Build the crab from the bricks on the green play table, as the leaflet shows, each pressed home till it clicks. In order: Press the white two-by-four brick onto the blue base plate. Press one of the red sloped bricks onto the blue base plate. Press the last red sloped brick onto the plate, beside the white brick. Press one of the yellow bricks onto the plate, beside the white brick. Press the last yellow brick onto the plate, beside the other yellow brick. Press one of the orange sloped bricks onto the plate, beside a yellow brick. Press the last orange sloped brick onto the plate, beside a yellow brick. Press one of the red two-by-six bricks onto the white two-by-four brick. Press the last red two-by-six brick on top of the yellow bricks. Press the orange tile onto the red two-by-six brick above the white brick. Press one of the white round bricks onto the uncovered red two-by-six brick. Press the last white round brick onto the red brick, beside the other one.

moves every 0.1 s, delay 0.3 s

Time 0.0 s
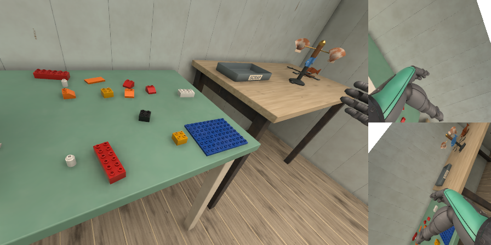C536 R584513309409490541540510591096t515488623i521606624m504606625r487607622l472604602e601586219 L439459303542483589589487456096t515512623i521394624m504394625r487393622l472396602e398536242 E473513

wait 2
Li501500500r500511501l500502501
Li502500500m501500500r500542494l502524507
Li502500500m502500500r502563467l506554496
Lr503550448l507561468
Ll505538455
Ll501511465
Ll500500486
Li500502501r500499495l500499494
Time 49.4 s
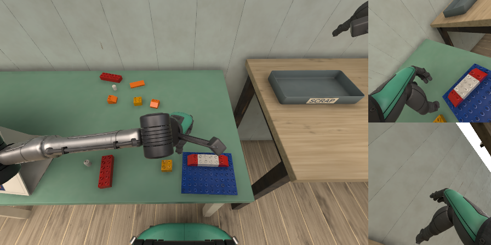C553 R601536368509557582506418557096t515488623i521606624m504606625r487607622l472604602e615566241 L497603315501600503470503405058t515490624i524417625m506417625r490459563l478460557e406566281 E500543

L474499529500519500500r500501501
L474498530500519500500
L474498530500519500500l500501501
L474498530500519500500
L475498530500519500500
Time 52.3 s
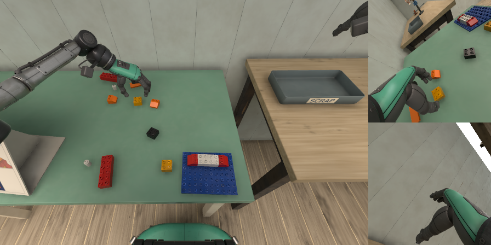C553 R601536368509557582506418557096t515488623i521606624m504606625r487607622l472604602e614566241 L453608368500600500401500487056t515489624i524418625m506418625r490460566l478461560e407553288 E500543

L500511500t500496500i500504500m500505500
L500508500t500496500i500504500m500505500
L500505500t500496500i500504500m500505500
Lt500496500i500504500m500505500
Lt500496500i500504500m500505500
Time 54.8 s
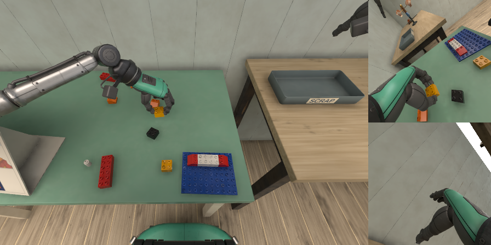C553 R601536368509557582506418557096t515488623i521606624m504606625r487607622l472604602e614566241 L480602339500600500400500493025t515475624i523434625m506434625r490459557l478458551e397553281 E500543

L539498461500503499500
L539497461500503500500
L539497461500503500500
L538498462500503500500
L536500464500503499500
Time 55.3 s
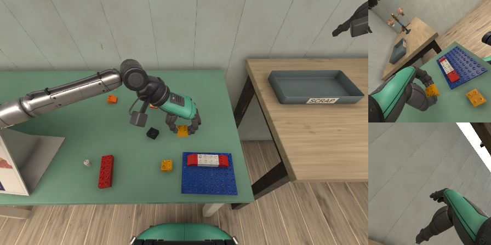C553 R601536368509557582506418557096t515488623i521606624m504606625r487607622l472604602e614566240 L500601319500600500400500498025t515475624i523434625m506434625r490457556l478458551e401555284 E500543

L532502468
L527506472500502500500e520505508
L520509479
L514511486500501500500
L507511492
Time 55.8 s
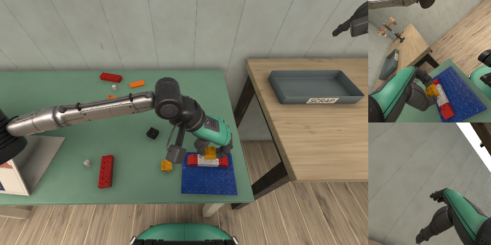C553 R601536368509557582506418557096t515488623i521606624m504606625r487607622l472604602e614566241 L519601299500600500400500503025t515475624i523434625m506434625r490457556l478458551e412558289 E500543

L503508497
L500504500
hold
hold
hold
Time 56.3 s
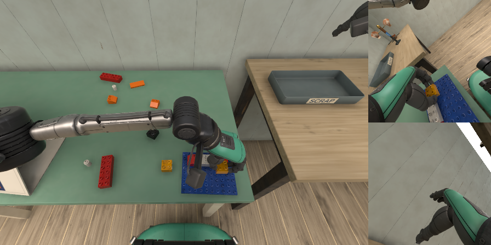C553 R601536368509557582506418557096t515488623i521606624m504606625r487607622l472604602e614566241 L525606293500600500400500505025t515475624i523434625m506434625r490457556l478458551e418561290 E500543

L500500500
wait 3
L500503499499502499500
L500507499499503499500
L499511500
L500512500500501500500
L500511500
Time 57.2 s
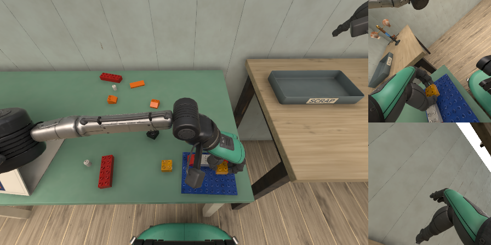C553 R601536368509557582506418557096t515488623i521606624m504606625r487607622l472604602e614566241 L525607292501600499400501506025t515475624i523434625m506434625r490457556l478458551e417562290 E500543

L500509501
L500508502
L500506501
hold
hold
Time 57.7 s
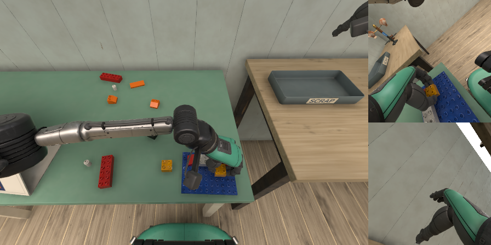C553 R601536368509557582506418557096t515488623i521606624m504606625r487607622l472604602e614566241 L525613293501600499400501508025t515475624i523434625m506434625r490457556l478458551e417564289 E500543

hold
hold
hold
hold
hold
hold
L499501499
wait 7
L499500499
L499499499
hold
L499499500
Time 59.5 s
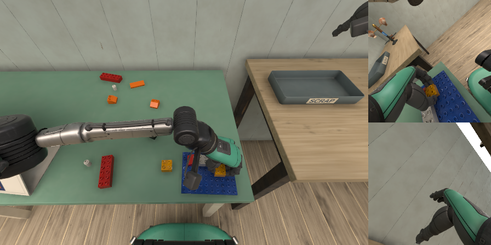C553 R601536368509557582506418557096t515488623i521606624m504606625r487607622l472604602e614566241 L525614293501600500400501508025t515475624i523434625m506434625r490457556l478458551e417564288 E500543

L499501500
hold
hold
hold
hold
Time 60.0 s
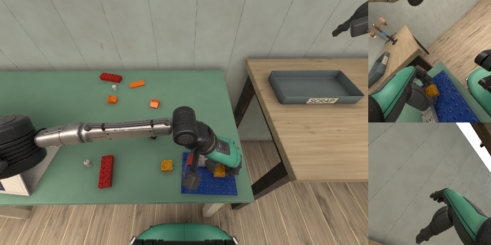C553 R601536368509557582506418557096t515488623i521606624m504606625r487607622l472604602e614566241 L525614293501600499400501508025t515475624i523434625m506435625r490457556l478458551e417564288 E500543

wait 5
L500499500
hold
L501500499
L501501499
L500502499
hold
hold
hold
hold
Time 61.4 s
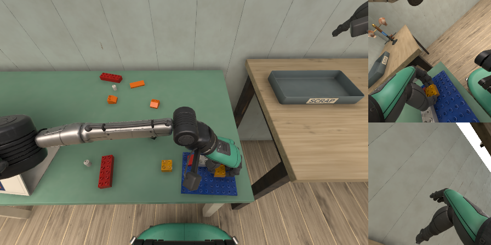C553 R601536368509557582506418557096t515488623i521606624m504606625r487607622l472604602e614566241 L525614293501600499400501508025t515475624i523434625m506434625r490457556l478458551e417564288 E500543

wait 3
L500503500t504463485i499517494m499518492
L500505500t504462484i498518494m499519492
L500506500
L500508500
L500509500
L500509500
hold
